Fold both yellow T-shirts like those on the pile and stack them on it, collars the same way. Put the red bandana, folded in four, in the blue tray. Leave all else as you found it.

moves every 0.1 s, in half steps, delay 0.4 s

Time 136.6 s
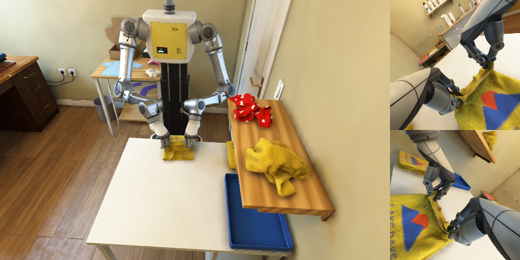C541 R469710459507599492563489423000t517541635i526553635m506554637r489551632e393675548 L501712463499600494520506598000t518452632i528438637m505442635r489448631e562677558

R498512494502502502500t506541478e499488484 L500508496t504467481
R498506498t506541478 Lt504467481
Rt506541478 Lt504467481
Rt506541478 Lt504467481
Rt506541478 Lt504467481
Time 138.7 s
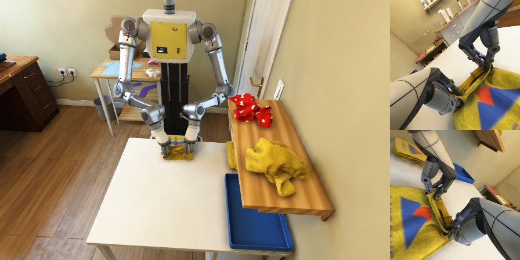C541 R469719457503600497561496421000t517541635i526553635m506554637r489551632e395674545 L501719462499600497520503598000t518452632i528438637m505442635r489448631e560677558

Rt506541478 Lt504467481
Rt506541478 Lt504467481
Rt505538480i493480489m499487492r500502500 Lt503471483i493524489m501511494r500499500
R502498502t502520490i497494496m500500496r500509500 L500498500t500488493i495511494m501501497r500491501
R504498500t499496498i499512500m500514499r500517501 Lt497511500i498494498m501489499r500485501
R504498498t497484500i499516500m499518499r500519500 L498496498t496521502i499488499m500486500r500483500
R504498498t497481501i500520500m499517500 L498496496t496524503i499487500m500484501
R504496498i499514500m499511500r500508499e499490484 L498496496i499491501m500491501r500491499
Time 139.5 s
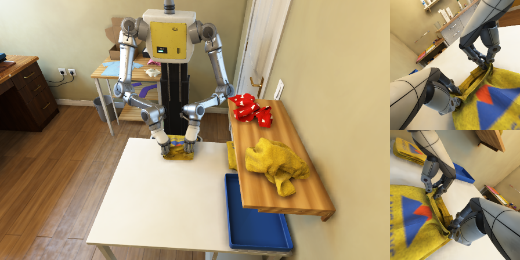C541 R469719457503600497561496421000t517542634i526554636m508555637r489552632e395674545 L501719462499600497520503598000t518452632i527438637m506442635r489447631e560677558

R502496496t499496500i499506500m499503500e493486480 L498496496t499505500i499498500m500497500
R502496494i499500500e491486478 L498496496t500499500
R502498496e497488482 L498496496m500501500
R502496496e501492486 L498496496
R502496494500500500500 L498496494
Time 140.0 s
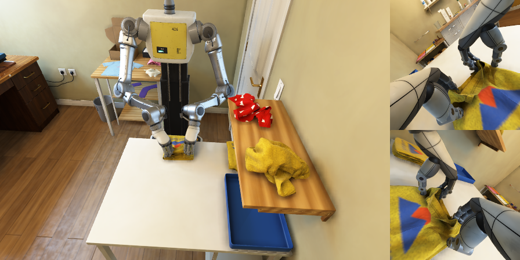C541 R470719457502600497561497421034t514526634i525576635m506576635r489574631e396673544 L501719461499600497520503598035t514475634i525424636m506424635r489427631e560677557

R502498494 L498498494
R502496494 L498498492
R504496494 L498498492
R504498492 L498498492
R504498492 L498496492
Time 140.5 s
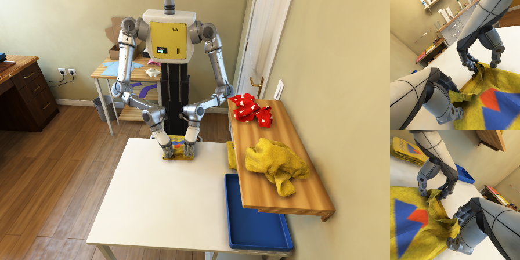C541 R471719455502600498562497421033t515526634i524575635m506575635r489575631e395671541 L501719459499600497520503598032t515473634i525425635m506425635r489425631e560677556

R502496492 L498496490
R502496490 L499498488
R503498488 L499498488
R503498486 L499498486
R503498486 L499496484
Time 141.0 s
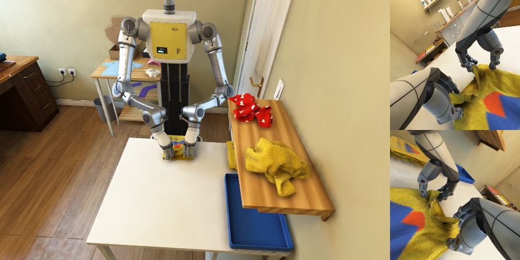C541 R472719453502600498561497421033t515526634i524575635m506575635r489575631e396670539 L501719457499600497520503598032t515473634i525425635m506425635r489425631e559676554

R503498486 L501496484
R503498486 L501498484
R501496486 L499498486
R499496484 L499498486
R499496484 L501496484
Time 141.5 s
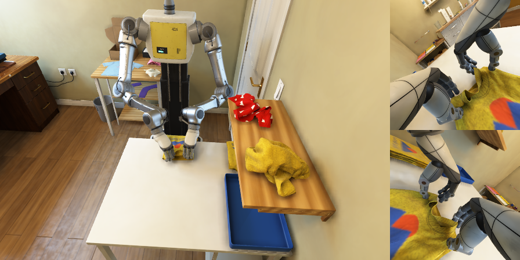C541 R473719448502600498562497421033t515526634i524575635m506575635r489575631e398668536 L501719452499600497520503598032t515473634i525425635m506425635r489425631e557675551

R499496486 L501496484
R497494488 L501494486
R493490488 L503490488e503490484
R491486488 L505484488e505488482
R490480490 L507480486e505488482
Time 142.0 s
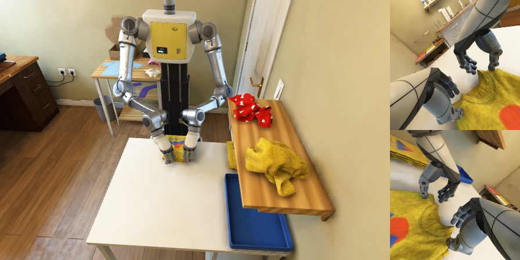C541 R473719444502600498562497421033t515526634i524575635m506575635r489575631e400666533 L501718448499600497520503598032t515473634i525425635m506425635r489425631e556674547

R488476489 L507476486e503488482
R486474489 L507474488e505488482
R484472489 L509472488
R484472489 L509472488
R484470489 L509472488
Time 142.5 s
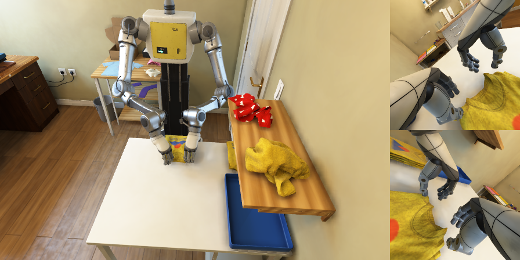C541 R472716441502600498562497421033t515526634i524575635m506575635r489575631e400663530 L502716444499600497520503598032t515473634i525425635m506425635r489425631e557672544

R488476493 L506476490
hold
R496496502
L500498504
hold
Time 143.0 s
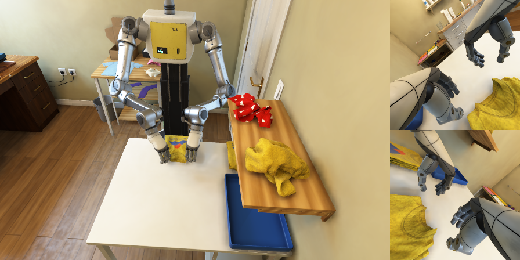C541 R468709437502600498562497421033t515526634i524575635m506575635r489575631e397661528 L504710441499600497520503598032t515473634i525425635m506425635r489425631e559669540

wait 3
R498496504 L498496502
hold
hold
R500498502
hold
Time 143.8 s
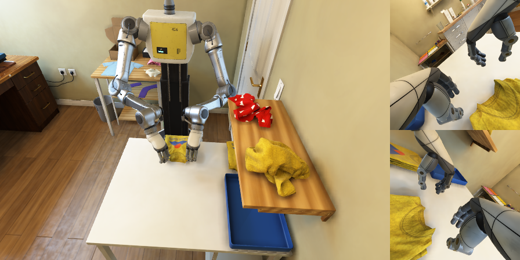C541 R467708437502600498562497421033t515526634i524575635m506575635r489575631e396660527 L505708440499600497520503598032t515473634i525425635m506425635r489425631e559668539

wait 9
R501498516500502500500 L497498516
R505498530 L495498530500502500500
R506498544502502502500 L492498542
R506498552 L490498550500504500500
R507502558502502502500 L489502556502504500500
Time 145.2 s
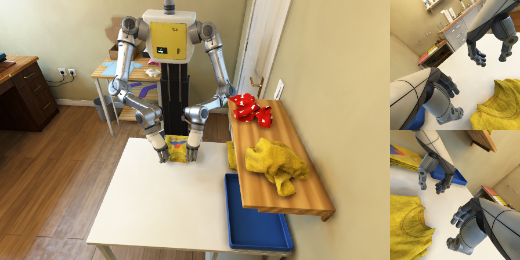C541 R467708437502600498561497421033t515526634i524575635m506575635r489575631e396660527 L505708440499600497520503598032t515473634i525425635m506425635r489425631e559668539

R509504562502504500500 L489504560502504498500
R511506565502504500500 L489506562502504498500
R509506564502504502500 L491508562502504500500
R507506560 L491508558504504500500
R505510556502502502500 L494510554504504500500
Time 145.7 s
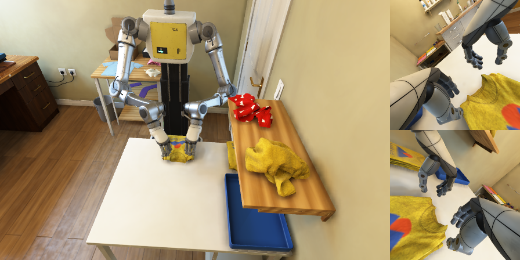C541 R469708448501600498560498420033t515526634i524575635m506575635r489575631e394666534 L503708450499600497522503598032t515473634i525425635m506425635r489425631e562672546

R504520552 L494518550
R502528546 L496530546e507508532
R500536540 L496536538
R499540532 L499538530
R499538526 L497534524
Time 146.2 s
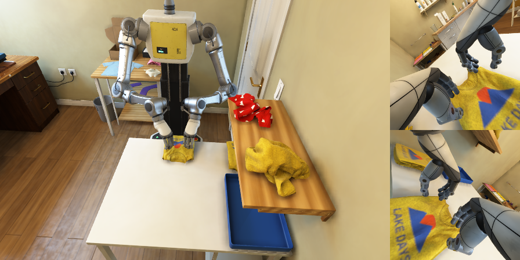C541 R471711465500600500557500418033t515526634i524575635m506575635r489575631e393673544 L501711467500600499526501597032t515473634i525425635m506425635r489425631e564675556

R497528518 L497526518
R497514512 L499516512
R498504506
hold
hold
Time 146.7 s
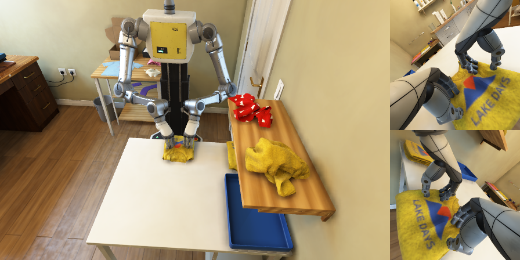C541 R472720473500600500557500418033t515526634i524575635m506575635r489575631e393677552 L500720475499600500526500597032t515473634i525425635m506425635r489425631e565678565

Rt500501501
Li501500500
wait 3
R498500500 L498500502
R498502502t500499499 L498502502
R500504502 Li499501500
L500500502
L500502502
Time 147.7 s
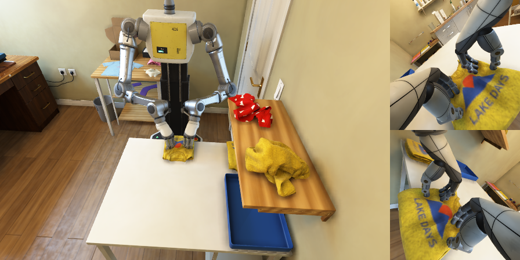C541 R472721474500600500557500418031t515527635i525575635m506575635r489575631e392678554 L501721476499600500526500597032t515473634i525425635m506425635r489425631e565678567

R498500502
Ri501499500
R498502502
hold
Rt500499501
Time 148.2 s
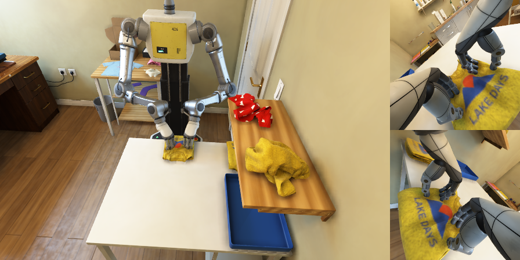C541 R472722474500600500557500418032t515527634i525575635m506575635r489575631e393678554 L501722476499600500526500597032t515473634i525426635m506425635r489425631e565679567

Rm501500500
Ri499500500 Lt500501501
Lm501501500
Li501500500
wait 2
R500500504500502500500 L500502502500502498500
R500502508500506500500 L500502502500506498500
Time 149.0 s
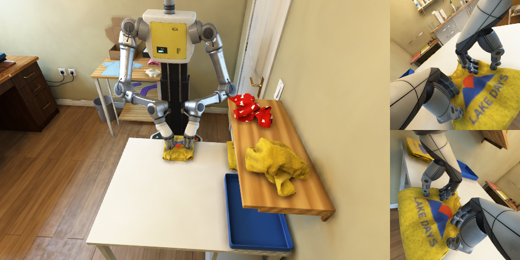C541 R471722474500600500557500418032t515527634i525575635m507575635r489575631e393678554 L501722476499600500526500597031t515473635i525426635m507426635r489425631e565679567

R500502510500506498500 L500502504500508498500t500501499i499499500
R499500512500506500500m499500501 L500502506500508500500m499499500
R501500514500508500500t500499500 L500502506500508500500
R501502516500508500500 L500502508500508500500
R499502516500508500500m500499500 L500502508500508500500t500502500
R499502514500506500500i501499500 L500502508500506500500t500497500i500502500m500501500r500503500
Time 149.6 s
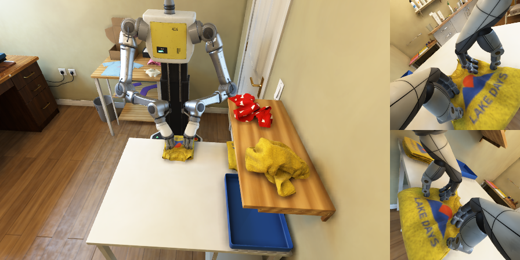C541 R472723475500600500554500416032t515527634i525575635m507575635r489575631e393679556 L501722476500600500530500596031t515473634i525425635m507426635r489425631e566678566

R500502508500504500500 Lt500491498i500505499m500503499r500505500
Lt501486497i500508498m500504499
Lt500490498r500503500
Rt500500499m500500499 Lt499497500i500503500r500502500
Lt499503502i500500501r500503500
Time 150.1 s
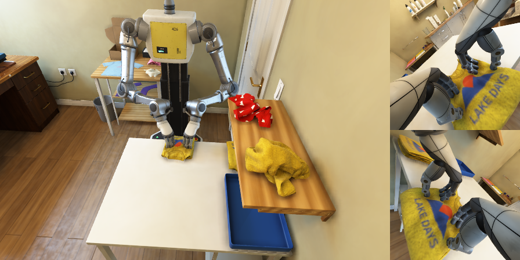C541 R472723478500600500549500413032t515527634i525574635m506574636r489575631e395681560 L501722477500600499535501594030t515472634i525425635m506426635r489426631e568677566

Ri499500500m501501500 Lt499504502m500500501
Ri499501500 Lm500501501r500503500
Lt499502500r500503500
Rt500500501 Li500501500m500502500
Rt500501500i500498500m500499500r500498500
Rt500506499i500495499m499498499r500494500
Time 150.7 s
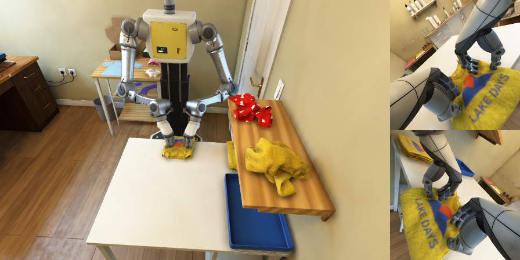C541 R472723478500600500549500413031t515527634i525574635m506574635r489575631e395681560 L501722477500600499535501594018t516464633i525430635m506429634r489432631e568677567

Rt501510498i500493499m499497499 Lt500502500
Rt500507499i500495499 Li500499500
R498490504t500502500i500498500r500497500 L500492504t500502501
R494470506t499498501m500499501 L502476506
R488450509r500498500 L504458510
R481436515496500498500t499498501r500498500 L503444514498500500500
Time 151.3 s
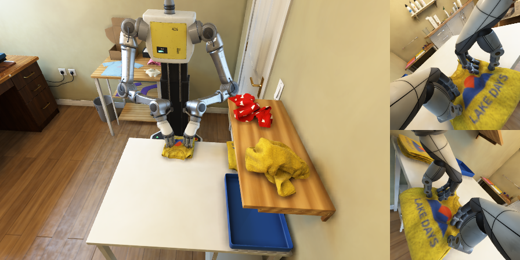C541 R472723479500600500549500413022t516533633i525570635m506572634r489570631e395681560 L501722477500600499535501594020t516467633i525431635m506431635r489435631e568677566

R469432521492502496500t499496501i500504501m500502501r500506500 L511438519494498502500m500499500
R453434526486502493500t499495500i500506500m500504500r500508500 L523436523486492503500t499504500i500496501m500495501r500491500
R453448524486502493500t499496500i500505500 L525448521484492503500t499505500i500495501m500494501r500490500
R473474515 L513474515
R492494504r500501500 Lm500498500
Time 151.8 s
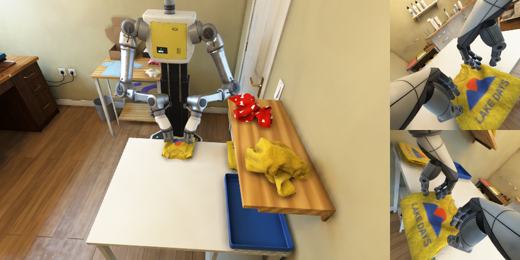C541 R470714480501600499548499413022t516532634i525569635m506571635r489567631e393681560 L502715479500600499535501594022t515469634i525430635m506431635r489435631e571676566

R500502498500500500500
hold
hold
hold
B500498506
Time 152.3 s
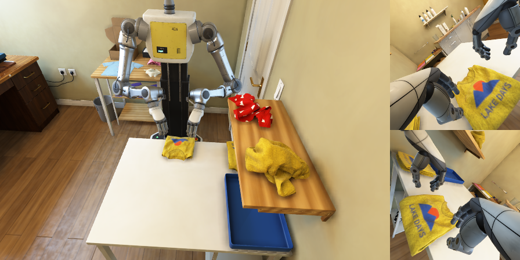C541 R462704484505599491547490412032t515527634i525574635m506575635r489575631e385682566 L506705482498600490531510594032t515473634i525425636m506425636r489425631e574675573

B500493520
B501486539
B502480554
B503477563
B502476566
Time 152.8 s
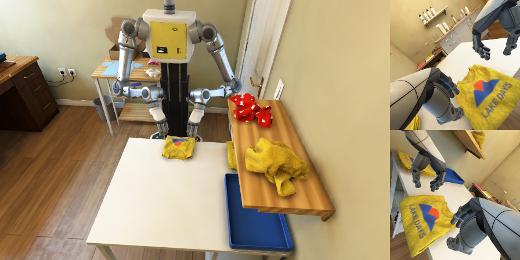C541 R463704484505599491548490413032t515527634i525574635m506575635r489575631e385682566 L507705482498600491530510595032t515473634i525425636m506425636r489425631e574675573

B502478564
B502481555
B502486540
B500492522
hold
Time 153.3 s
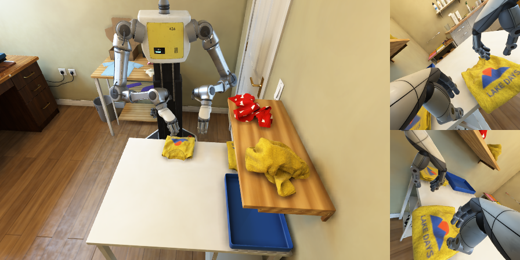C541 R479704484507599492565490425032t515527634i525574635m506575635r489575631e385682550 L522706492500600490510509599032t515473634i525425636m506425636r489425631e570675593

hold
hold
hold
hold
hold
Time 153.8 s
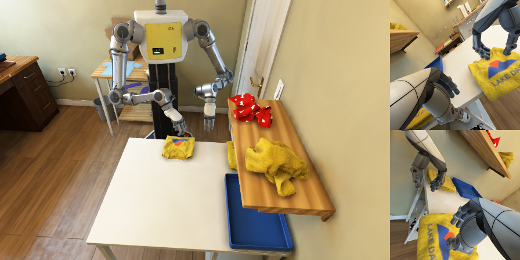C541 R487704486507599493572490432032t515527634i525574635m506575635r489575631e388682540 L529706498501600491500509600032t515474634i525425636m506425636r489425631e565675606

hold
hold
R494498508496500496500t500497500i500503500m500502500r500503500
R487496513494498494500t499494500i500506500m500506500r500506500
R481496519492496490500t499491500i500509500m500509500r500509500
R477496523491496488500t498489500i500511500m500511500r500511500
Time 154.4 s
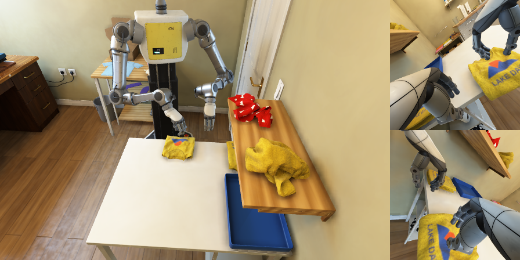C541 R487704486507599493572490431032t515527634i525574635m506575635r489575631e388682540 L529706498501600490500510600032t515474634i525425636m506425636r489425631e566675605

R475498525489496485500t498489500i500511500m500511500r500511500
R473496529487496483500t498490500i500510500m500509500r500510500
R471498531485496483500
R468500533485496481500
R466500533483496479500
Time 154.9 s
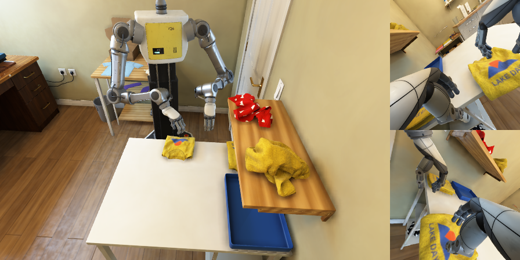C541 R484704488513599489572483433046t514520634i525582635m506582635r489583631e381683546 L529706498501600490500510600032t515474634i525425636m506425636r489425631e566675605

R464500534483494477500
R464502536481494477500
R464504536481494475500
R462506536479496475500
R460510538479498473500
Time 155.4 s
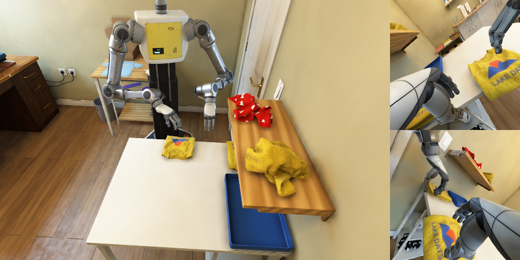C541 R477703496530592475570461440069t512508634i525594635m506593635r489594631e369684563 L529706498501600490500510600032t515474634i525425636m506425636r489425631e566675605

R460516540479500473500
R458524542479500473500
R458532538479500473500
R462536534479500473500
R471538527479500473500
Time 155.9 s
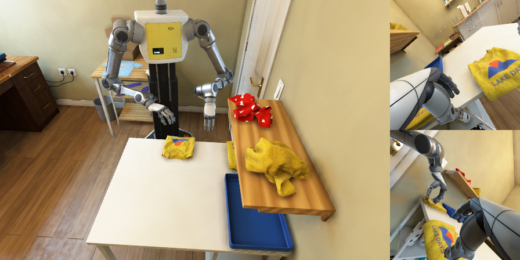C541 R469703505550578462562437452069t512508634i525594635m506593635r489594631e360681589 L529705498501600490500509600032t515474634i525425636m506425636r489425631e566675605

R479538519481502473500
R488538509481506475500
R496538504481512479500
R502536500483516481500
R504536500485516483500
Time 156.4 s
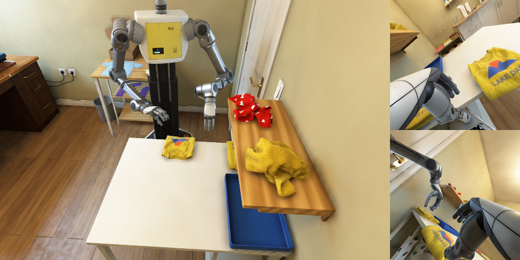C541 R460709513565558450546418465069t512508634i525594635m506593635r489594631e367678612 L529705498501600490500510600032t515474634i525425636m506425636r489425631e566675605

R506536498485516485500
R508536494485514485500
R510534490487512485500
R510532490489512487500
R512528491490512490500
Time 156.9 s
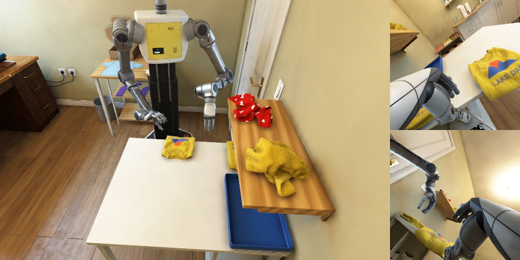C541 R459719514569532435524405478069t512508634i525594635m506593635r489594631e381682613 L529705498501600490500510600032t515474634i525425636m506425636r489425631e565675605

R513526489490510492500
R511520488492506492500
R508516490494504494500
R504510496496504496500
hold
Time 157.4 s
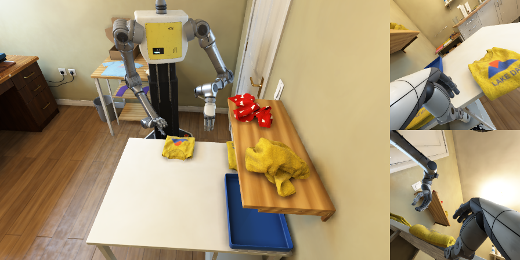C541 R461727512563515424510401489069t512508634i525594635m506593635r489594631e395686604 L529706498501600490500510600032t515474634i525425636m506425636r489425631e565675605

hold
R500498500
Lt500501500i500499500m500499500r500499500
L496498504498502500500t499504500i500495500m500496500r500495500
L496498506494506502500t499508500i500492500m500492500r500492500
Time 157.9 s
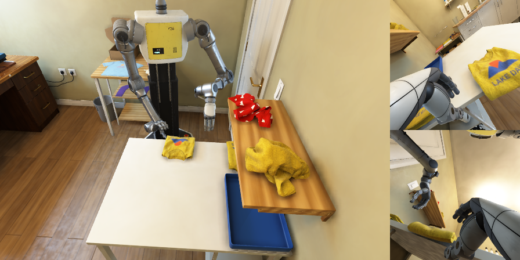C541 R463731510560508421505400494069t512508634i525594635m506593635r489594631e401688596 L529706498501600490500509600032t515474634i525425636m506425636r489425631e565675605

R498498502 L494498510490510502500t498510500i500490500m500490500r500490500
L493498512490510502500t498511500i500489500m500489500r500489500
L489498514488512503500t498511500i500489500m500489500r500489500
L489498512486514503500
L489500514486514503500
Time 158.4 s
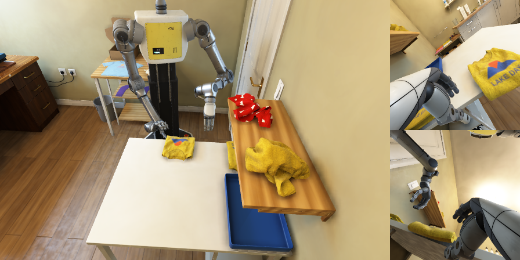C541 R463731510560508421505400493069t512508634i525594635m506593635r489594631e401688596 L528705498501599489501511599037t514476634i525422636m506423636r489422631e566675607

L489500516484516505500
L487500517482518505500
L487500517482518505500
L487500519482520505500
L485500519480520505500
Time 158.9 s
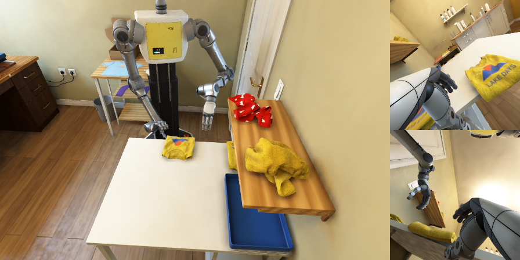C541 R463730510560508421505400493069t512508634i525594635m506593635r489594631e401688596 L526705500497598479512521597068t512491634i525407636m506407636r489407631e568673615

L485500519478520505500
L483502519478520507500
L481502521476516509500
L481506523473510511500
L479510525471504511500
